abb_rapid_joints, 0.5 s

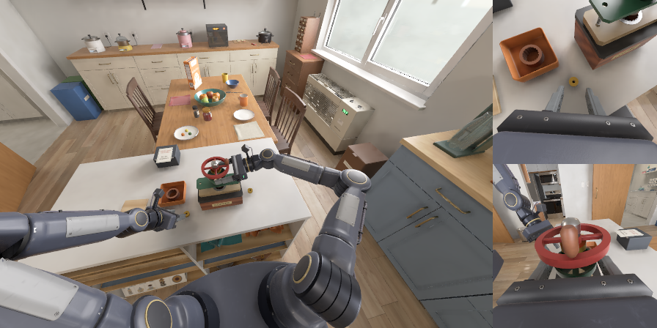R joints 45 77 72 95 -16 40 -81, 509 7 184, 3 98 -21, 100 -3 0, 79. L joints 23 22 13 134 -14 -2 -36, 412 194 83, 46 -30 -84, -55 -84 0, 42. Torso joints 507. Base. Camera 51 -17 721, 66 -15 -73, -22 -98 0
T_ROB_R: MoveAbsJ [44.6,76.8,72.1,94.6,-15.6,40.1,-81.5], vmax, fine, tool0;
T_ROB_R: g_MoveTo 79.5;
T_ROB_L: MoveAbsJ [22.9,21.7,12.7,134.1,-14.2,-2.4,-35.9], vmax, fine, tool0;
T_ROB_L: g_MoveTo 41.7;
Set_torso [507.5];
Set_base [0.0,0.0,0.0];

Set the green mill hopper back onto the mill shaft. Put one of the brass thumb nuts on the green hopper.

T_ROB_R: MoveAbsJ [44.8,77.4,72.0,94.4,-15.7,40.3,-82.0], vmax, fine, tool0;
T_ROB_R: g_MoveTo 60.4;
T_ROB_L: MoveAbsJ [22.8,24.8,11.4,133.8,-14.8,-5.8,-36.8], vmax, fine, tool0;
Set_base [0.1,0.1,0.0];
